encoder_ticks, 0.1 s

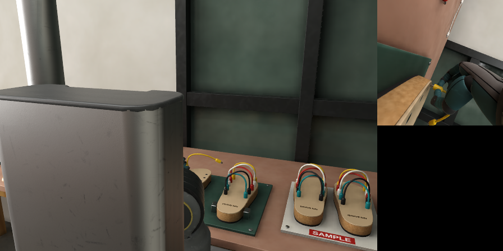R joints -111 73 -78 125 -18 1 31, 482 158 54, 55 -70 -46, 81 58 7, 0, tips 14 29 90, 16 46 92, 5 38 52. Torso joints 429. Base. Camera -408 -228 454, 89 39 -26, 40 -92 -1
785,2877,1157,3475,1845,2063,2402,0,14,29,90,16,46,92,5,38,52,429,0,0,2048

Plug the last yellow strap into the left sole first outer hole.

787,2883,1162,3475,1849,2060,2406,0,17,44,82,19,33,83,5,38,52,429,0,0,2048
